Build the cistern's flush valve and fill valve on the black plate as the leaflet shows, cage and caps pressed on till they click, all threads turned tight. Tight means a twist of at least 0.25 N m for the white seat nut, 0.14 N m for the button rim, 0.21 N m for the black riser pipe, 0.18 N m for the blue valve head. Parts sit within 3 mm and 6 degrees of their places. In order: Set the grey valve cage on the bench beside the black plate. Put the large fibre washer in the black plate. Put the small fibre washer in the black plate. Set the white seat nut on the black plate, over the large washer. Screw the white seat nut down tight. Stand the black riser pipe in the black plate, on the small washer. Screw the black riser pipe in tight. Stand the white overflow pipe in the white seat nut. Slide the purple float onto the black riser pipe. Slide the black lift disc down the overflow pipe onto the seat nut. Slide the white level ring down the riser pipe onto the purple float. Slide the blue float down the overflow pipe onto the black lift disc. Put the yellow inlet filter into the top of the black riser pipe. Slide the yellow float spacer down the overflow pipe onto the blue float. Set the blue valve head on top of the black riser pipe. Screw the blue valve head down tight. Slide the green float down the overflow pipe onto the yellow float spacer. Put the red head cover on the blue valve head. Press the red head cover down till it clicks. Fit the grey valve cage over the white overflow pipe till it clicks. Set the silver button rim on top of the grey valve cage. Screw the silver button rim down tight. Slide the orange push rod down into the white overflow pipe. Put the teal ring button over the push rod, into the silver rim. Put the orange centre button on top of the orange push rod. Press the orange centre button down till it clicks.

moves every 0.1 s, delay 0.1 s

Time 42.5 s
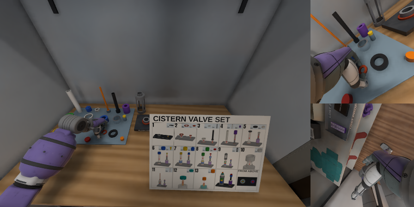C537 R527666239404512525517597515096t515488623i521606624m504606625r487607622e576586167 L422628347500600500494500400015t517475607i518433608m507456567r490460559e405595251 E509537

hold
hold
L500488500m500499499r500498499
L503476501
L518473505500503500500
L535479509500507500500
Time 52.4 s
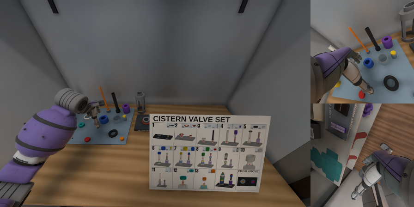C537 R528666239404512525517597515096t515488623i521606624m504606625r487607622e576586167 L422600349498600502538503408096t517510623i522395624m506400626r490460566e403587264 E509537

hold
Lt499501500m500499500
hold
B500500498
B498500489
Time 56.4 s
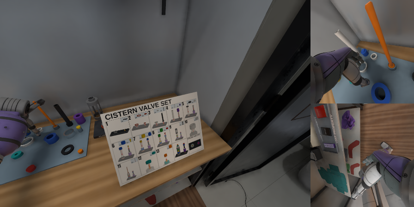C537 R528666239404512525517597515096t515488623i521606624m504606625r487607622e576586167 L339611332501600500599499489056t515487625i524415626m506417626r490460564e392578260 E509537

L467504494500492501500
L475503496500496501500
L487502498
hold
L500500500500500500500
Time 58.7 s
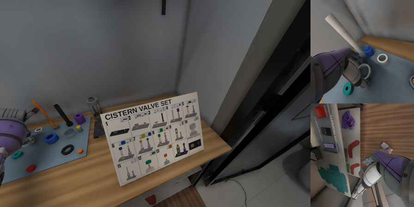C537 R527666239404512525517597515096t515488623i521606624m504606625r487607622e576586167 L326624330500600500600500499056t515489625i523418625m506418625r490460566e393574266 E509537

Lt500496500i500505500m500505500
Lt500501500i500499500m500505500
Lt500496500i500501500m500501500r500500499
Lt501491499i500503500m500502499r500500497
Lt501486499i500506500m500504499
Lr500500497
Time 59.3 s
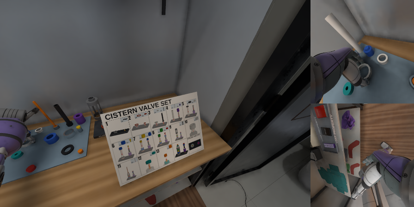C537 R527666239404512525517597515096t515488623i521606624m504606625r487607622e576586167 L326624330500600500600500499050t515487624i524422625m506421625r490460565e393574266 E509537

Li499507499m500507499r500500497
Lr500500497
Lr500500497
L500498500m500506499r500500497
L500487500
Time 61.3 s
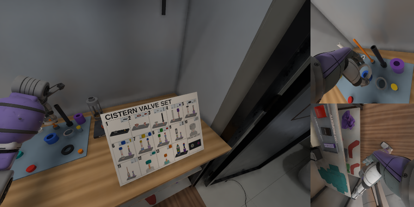C537 R527666239404512525517597515096t515488623i521606624m504606625r487607622e576586167 L373593341499600500595501470049t515486624i524423625m506422625r490458556e396578265 E509537

L553522512500509500500e518515505
L553522512499508499500e518513507
L554522513500508499500
L552521512500507499500
L549520512500507500500
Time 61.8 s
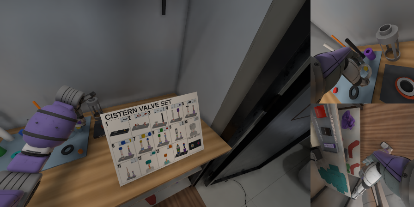C537 R527666239404512525517597515096t515488623i521606624m504606625r487607622e576586167 L400604347499600500590501456049t515486624i524423625m506422625r490458556e406586268 E509537

L542518510500505500500
L534515508500504500500
L526511506
L513505504
L505502501500500499500
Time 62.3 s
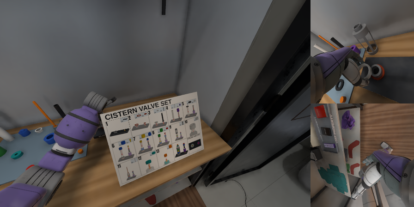C537 R527666239404512525517597515096t515488623i521606624m504606625r487607622e576586167 L419612352499600500587501450049t515486624i524423625m506422625r490458556e416591272 E509537

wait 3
L500500500
hold
hold
L503503506503500499500
L507505512506500497500
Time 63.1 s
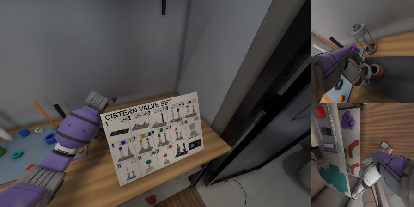C537 R528666239404512525517597515096t515488623i521606624m504606625r487607622e576586167 L419612352500600500587500450049t515486624i524423625m506422625r490458556e417591273 E509537

L508506513506500497500
L506504511505500498500
L504502506504500499500
L502501502
hold
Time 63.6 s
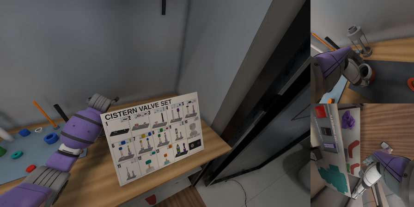C537 R527666239404512525517597515096t515488623i521606624m504606625r487607622e576586167 L423614357504600509587501450049t515486624i524423625m506422625r490458556e420593273 E509537

hold
L500501500
L500503501499500499500
L500504502
L500504502
L501504501499500501500
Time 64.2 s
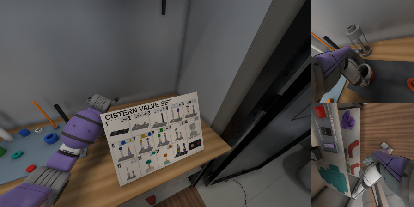C537 R527666239404512525517597515096t515488623i521606624m504606625r487607622e576586167 L423616358505600508587500450049t515486624i524423625m506422625r490458556e420593273 E509537

L501504501497500502500
L501503502495500503500
L501502503494500504500
L501503502495500503500
L500504501
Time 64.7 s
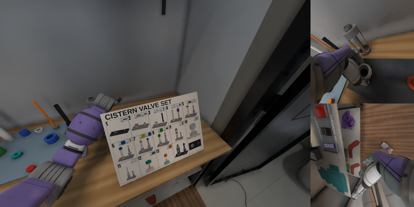C537 R527666239404512525517597515096t515488623i521606624m504606625r487607622e576586167 L423617358500600501587501450049t515486624i524423625m506422625r490458556e422592276 E509537

L500500500500500500500t502487499r500499499
L500500500500500500500
hold
hold
hold
hold
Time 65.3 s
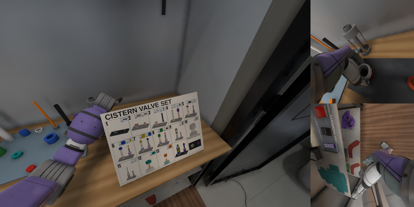C537 R527666239404512525517597515096t515488623i521606624m504606625r487607622e576586167 L423617358499600500587500450049t515486624i524423625m506422625r490457555e422591277 E509537

Lt502485498r500500501
L500500500499501500500t503477496i499511499m500510498
L500500501499503500500t503470493i499514498m500514496
L500501501500518500500t503470493
L500501501500537500500t503469493i499515497m500515496
L500500500500549500500
L500500500500553500500
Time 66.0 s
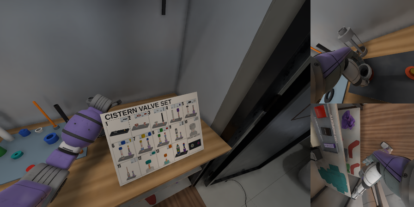C537 R527666239404512525516597515096t515488623i521606624m504606625r487607622e576586167 L423617358499600499571500430047t515486624i524424625m506423625r490457556e417591273 E509537

L500501500500554499500
L500501500500553499500
L500500499501552499500
L500500499500553499500
L500501500500552499500
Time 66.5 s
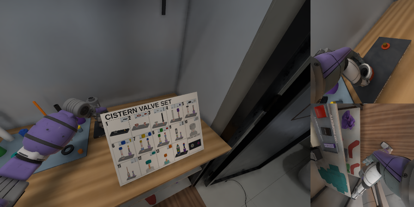C537 R528666239404512525517597515096t515488623i521606624m504606625r487607622e576586167 L423617358498600500485500401047t516486624i524424625m506423625r490457556e399583264 E509537

L500501500500553499500t501469493m500514496
L499500500500553499500
L499500500500551499500
L500500500501536499500
L500500500501516500500
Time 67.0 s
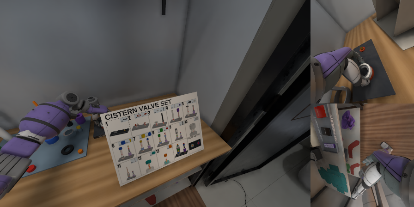C537 R527666239404512525517597515096t515488623i521606624m504606625r487607622e576586167 L423618358500600500412500453047t517485624i524423625m506423625r490457556e401574277 E509537

hold
hold
L500500500499500500500t500474495i498513498m500512497
L499500500500501500500t500489499i499505500m500505499
L499500500500502500500t500501500i500499500m500499500
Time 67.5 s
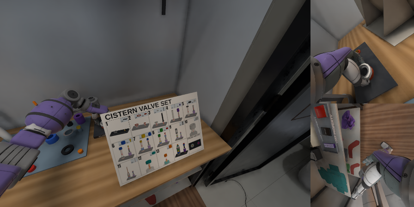C537 R527666239404512525517597515096t515488623i521606624m504606625r487607622e576586167 L423618358500600501406500466047t516485624i524423625m506423625r490457556e403572280 E509537

L499500500500498500500t500501500i500499500m500499500
L500500500500480500500t500502500i500499500m500499500
L499500500500460500500t500502500i500498500m500498500
L499500500500449500500t500504500i500496500m500496500e482515463
L499500500500446500500t499504500i499494500m500494500r500502504
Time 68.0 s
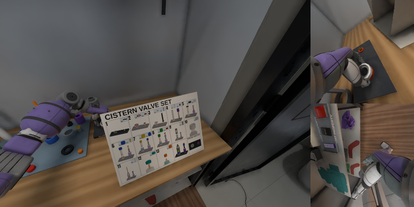C537 R527666239404512525517598515096t515488623i521606624m504606625r487607622e576586167 L423618358499600500418500443053t516488625i525420626m506420626r490457556e399575274 E509537

L501500500501447500500t499502500m500496500r500501505
L501500500501447499500i499498500r500501505
L501500501501448499500r500501505e518521497
L500500501500447500500r500501505
L500501500500447500500i500501500r500501504
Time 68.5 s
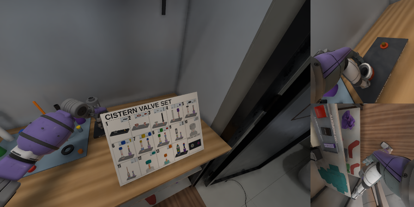C537 R528666239404512525517597515096t515488623i521606624m504606625r487607622e576586167 L423618358499600500498500400061t516491625i524415626m506415625r490459562e399583264 E509537

L500501500500446500500
L500500500499446500500
L501500500499449501500
L501501499499468501500
L501501499499487501500
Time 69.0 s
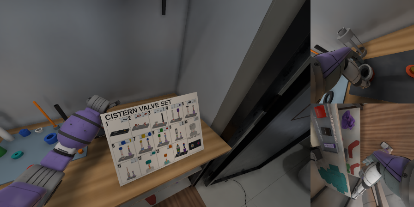C537 R527666239404512525517597515096t515488623i521606624m504606625r487607622e576586167 L422618358500600500579500439061t516491625i524416626m506415625r490460566e418591274 E509537

hold
L501500500
hold
hold
hold
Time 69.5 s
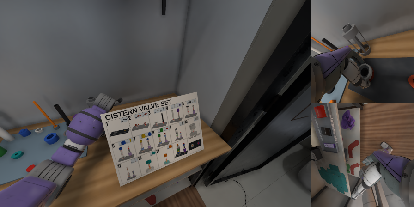C537 R527666239404512525517597515096t515488623i521606624m504606625r487607622e576586167 L423618358499600500586501449061t516491625i524416626m506415625r490460566e421591276 E509537

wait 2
L501501501t499496500i500504500m500505500
L501500501500501500500
L501500501500502500500t500496500i500505500m500505500
Lt500496500i500505500m500505500
L500500500500501500500t500496500i500505500m500505500
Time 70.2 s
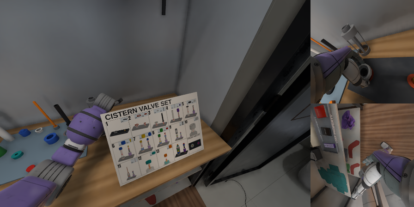C537 R528666239404512525517597515096t515488623i521606624m504606625r487607622e576586167 L423618358499600500585501447053t515488625i523420626m506420626r490460566e421591276 E509537

L500500500500501500500t500501500i500505500m500501500
L500500500500502500500t500494499i500503499m500503499
L500500500500505500500t501482498i499507499m500508498r500500498
L500500500500521500500t502471494i499512497m500513496r500500497
L500500500500539500500t502471494i499514498m500514496e465495478
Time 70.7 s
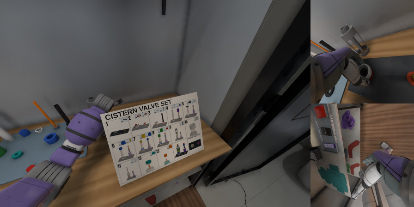C537 R527666239404512525517598515096t515488623i521606624m504606625r487607622e576586167 L423618358499600499581500441049t515486624i524423625m506422625r490460565e420591276 E509537

L499500500500549500500t502470493i499515497m500516496r500500497
L499500500500552499500r500500497
L500500500500552499500t500470493
L500500500500552499500r500500497
L500500500500552499500
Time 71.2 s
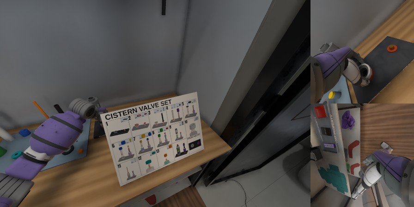C537 R528666239404512525517597515096t515488623i521606624m504606625r487607622e576586167 L423618358499600500507500400047t516486625i524424625m507423625r490460561e402585265 E509537

L500500500500551499500
L499500501501551499500r500499498
L499500501501551499500
L499500501500553500500
L500500501500549500500r500499498
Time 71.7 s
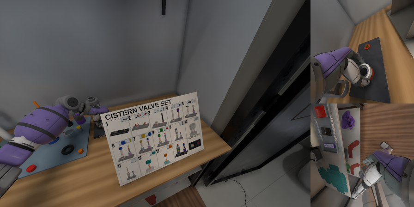C537 R527666239404512525517597515096t515488623i521606624m504606625r487607622e576586167 L423618358499600501425500434047t517486625i524424625m507423625r490459557e396576270 E509537

L500499501500531499500
L500499501500513499500
hold
hold
L500500501500501500500t498477495i499511498m499511497r500499500
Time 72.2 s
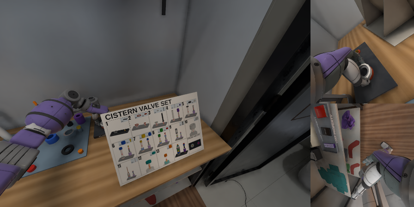C537 R528666239404512525517597515096t515488623i521606624m504606625r487607622e576586167 L423618358500600501406500466047t517486625i524424625m507423625r490458556e402572280 E509537

Lt499492499i499504499m500504499r500499500
L500500501500501500500t500501500i500499500m500499500r500501500
L500500501500498500500t500501500r500501500
L499500501500480500500t500501500i500498500m500498500
L499500501500460500500t499501500i500498500m500497500
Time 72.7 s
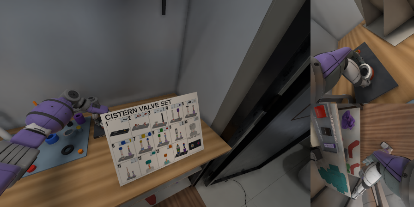C537 R527666239404512525517597515096t515488623i521606624m504606625r487607622e576586167 L423618358500600501407500463052t518489625i525422625m507422625r490458556e402572280 E509537

L499500500500450500500t500504500i500494500m500494500r500500502
L501500500500447500500t499504500i499494500r500501505e486512469
L501500500500448500500t499502500r500501505
L501500500500447499500t498500500i499499500r500501506
L500499501501447500500r500501506
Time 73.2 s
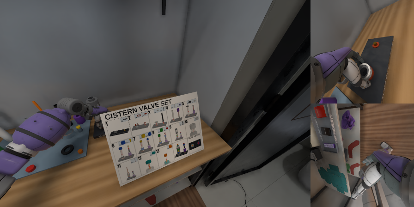C537 R527665239404512525517597515096t515488623i521606624m504606625r487607622e576586167 L423618358499600500470499405062t516492625i524415625m507416625r490459560e395577265 E509537

L500500501501446500500t499499500e527524506
L499501500500447500500
L499501500500447500500
L500501500499446500500
L501500500499449501500
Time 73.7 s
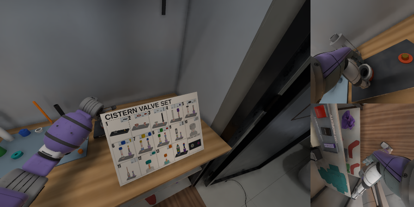C537 R528666239404512525517597515096t515488623i521606624m504606625r487607622e576586167 L423618358500600501560501420061t515491625i523416625m507416625r490460566e408588269 E509537

L501500499499467501500
L501500499499487501500
L500501499
hold
hold
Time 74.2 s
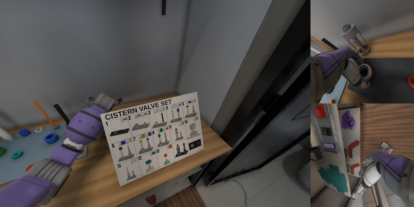C537 R528666239404512525517597515096t515488623i521606624m504606625r487607622e576586167 L423618358499600500586501449060t515491625i523416625m507416625r490460566e420590277 E509537

hold
Lt500495500i500505500m500505500
L500500500500501500500
Li500505500m500505500
L499500500500502500500t500496500i500505500m500505500
Lt500501500i500505500m500501500
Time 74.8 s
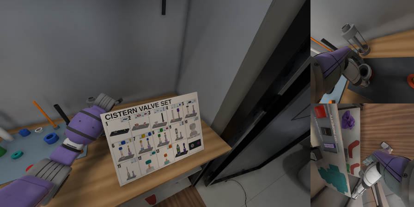C537 R527666239404512525517597515096t515488623i521606624m504606625r487607622e576586167 L423618358499600500585501448053t515488625i523420625m507420626r490460566e420590276 E509537

Lt500496500i500501500m500502499
L500500499500501500500t500484498i500505499m500507498r500500498
L500500499500505500500t501473495i499510498m499512497r500500497
L500500500500522500500t501471494i499514498m499513497
L500500501500540500500t501470493i499516497m499515496r500500497e466493479
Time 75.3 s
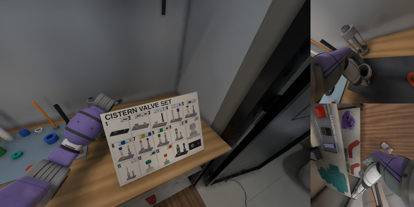C537 R527666239404512525517598515096t515488623i521606624m504606625r487607622e576586167 L423618358499600500583501444049t516486624i524422625m506422625r490460564e418590275 E509537

L499500500500549500500m500516496r500500497
L500500500500552500500m500515496
L500500500500552499500r500500497
L500500500500552499500
L500500500500551499500t500470493r500499497
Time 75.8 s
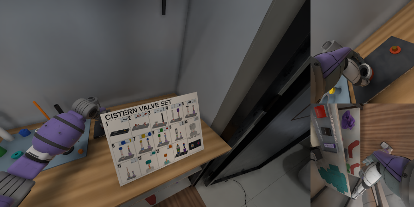C537 R527666239404512525517597515096t515488623i521606624m504606625r487607622e576586167 L423618358499600500516500401048t516486625i525423625m505423625r490460560e401584265 E509537

L500500500500552499500
L499500500500552499500
L499500500500552500500r500499499
L500500500500553500500
L500500500500549499500
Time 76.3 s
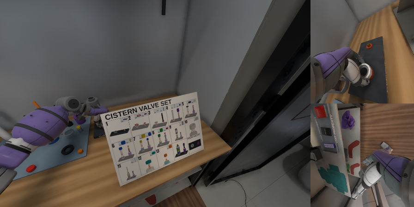C537 R527666239404512525517597515096t515488623i521606624m504606625r487607622e576586167 L423618358499600500432499427048t516486625i525423625m505423625r490459557e396575270 E509537

L500500500501531499500m501515496r499499499
L500499501500513499500
L500499501500503500500
hold
hold
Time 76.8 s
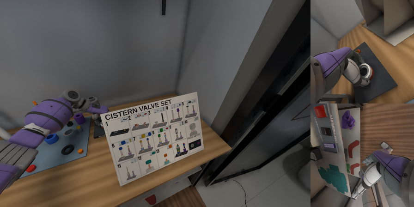C537 R527666239404512525517597515096t515488623i521606624m504606625r487607622e576586167 L423618358500600501406500465048t516486625i525423625m506423625r489457556e402571280 E509537

Lt500477495i498511498m500511497
L500500500500501500500t500492499i499504499m500504499
Lt500501500i500499500m500499500
L500500501500498500500t500501500i500499500m500499500
L500500501500480500500t500501500i500498500m500498500
L499500500500460500500t500501500i500498500m500498500
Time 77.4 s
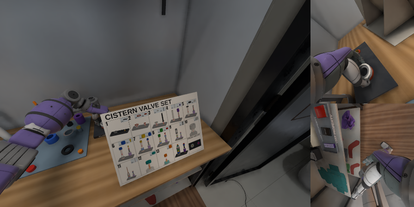C537 R527666239404512525517597515096t515488623i521606624m504606625r487607622e576586167 L423618358500600501407500463052t516488625i525422625m507421625r489457556e402571280 E509537

L499500499500449500500t500505500i500495500m500494500r500501502
L500500500500447500500t499504500i499495500r500501505e485509469
L501500501500448499500t499502500m500497500
L501500501500447499500r501501505
L500500500501447500500r501501505
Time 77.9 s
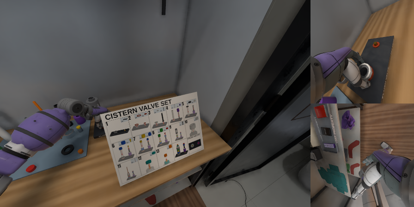C537 R527666239404512525517597515096t515488623i521606624m504606625r487607622e576586167 L423618358499600500471500404061t515492625i524416625m507416625r489458560e394576265 E509537

L500500500501447500500t500499500r501501505
L499500500500447500500
L499500501499447500500
L500501500499447501500
L501501500499451501500
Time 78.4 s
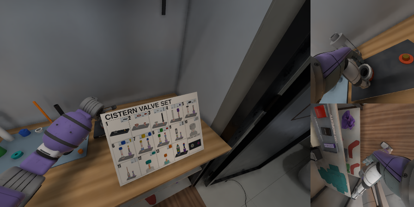C537 R527666239404512525517597515096t515488623i521606624m504606625r487607622e576586167 L423618358500600500561500420061t515491625i524416625m507416625r490460566e406586269 E509537

L501500499499468501500
hold
L500501499499498500500
hold
Lt500498500i500503500m500503500
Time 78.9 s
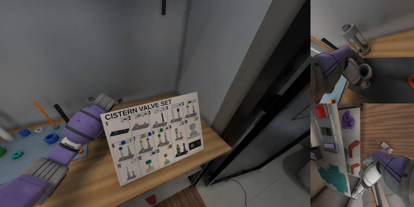C537 R528666239404512525517597515096t515488623i521606624m504606625r487607622e576586167 L423618358500600500586500449061t515491625i524416625m507416625r490460566e418589277 E509537

Lt500495500i500506500m500505500
L500500500500501500500m500505500
Lt500496500i500505500m500505500
L500500500500502500500t500501500i500505500m500505500
Lm500505500
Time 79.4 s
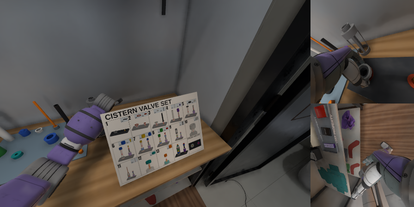C537 R527666239404512525517597515096t515488623i521606624m504606625r487607622e576586167 L423618358500600500585500448052t515488625i524422625m506421625r490460566e418589277 E509537

Lt500494499i499502500m500502499
L501500500499501500500t501481497i499506499m500506498r500500498
L501500500499505500500t501471494i499511498m499511496r500500497
L500500500500522500500t502471494i499513498m499513496
L500500500501540500500t502470494i499516497m500515496r500500497
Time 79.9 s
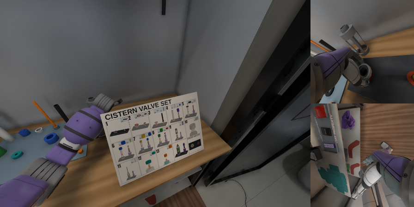C537 R527666239404512525517598515096t515488623i521606624m504606625r487607622e576586167 L423618358499600499581500442048t515486624i524423625m506423625r490459563e417589276 E509537

L500500500500550500500r500500497
L500500500500551500500
L500500500500551499500r500500497
L500500500500552499500
L500500500500552499500r499499497
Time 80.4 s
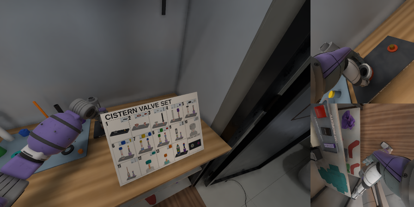C537 R528666239404512525517597515096t515488623i521606624m504606625r487607622e576586167 L423618358499600499507500400048t515486624i524423625m506423625r491459559e400583265 E509537

L500500500500551499500
L500500500500551499500
L500500500501552499500r500499499
L500500500501552499500
L501500500501548500500
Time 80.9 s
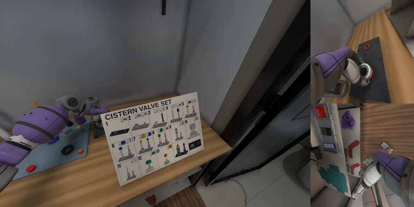C537 R528666239404512525517597515096t515488623i521606624m504606625r487607622e576586167 L423618358500600501425500434048t516486624i524423625m506423625r490458557e395574270 E509537

L501500500500532500500
hold
hold
hold
L500500500500501500500t500485498i499508499m500507499
Lt501500500i500501500m500501500
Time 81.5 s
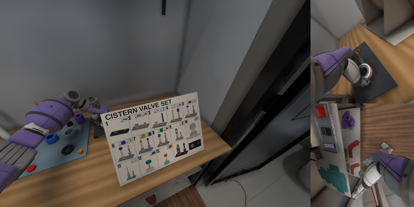C537 R528666239404512525517597515096t515488623i521606624m504606625r487607622e576586167 L423618358500600501406500465048t516486624i524424625m506424625r490458556e402571280 E509537

L500500500500501500500t500501500i500499500m500499500
L500500500500498500500t500501500i500498500m500498500
L499500500500480500500t500501500i500498500m500498500
L499500500500460500500t500502500i500497500m500497500
L500500500500450500500t500504500i500494500m500495500r500501503
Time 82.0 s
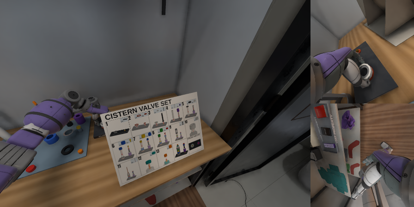C537 R527666239404512525517598515096t515488623i521606624m504606625r487607622e576586167 L423619358500600501410500457053t516489624i524422625m506421625r490458556e400572278 E509537

L500499500501449500500t499502500m500495500r500501505
L500500501501450500500i499497500r500501505
L501500501500450499500t499499500r500501506
L501500501500448499500r500501505
L500500500500446500500
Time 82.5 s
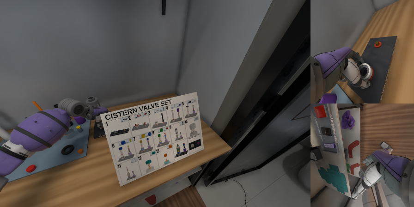C537 R528666239404512525517597515096t515488623i521606624m504606625r487607622e576586167 L423619358499600500477500403061t515492624i524416625m506416625r490459562e393576265 E509537

L499500500500447500500
L499500501500446500500
L499501500500446501500
L500501500499447501500
L501500499499463501500
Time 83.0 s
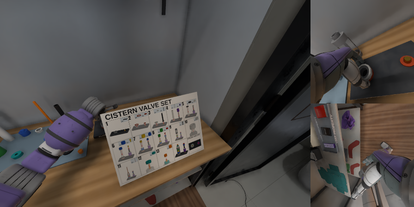C537 R528666239404512525517597515096t515488623i521606624m504606625r487607622e576586167 L423618358500600500566500425060t515491624i523416625m506416625r490460566e408586272 E509537

L501500499499484501500
L500501499
hold
Lt500498500i500502500m500502500
Lt500495500i500505500m500505500
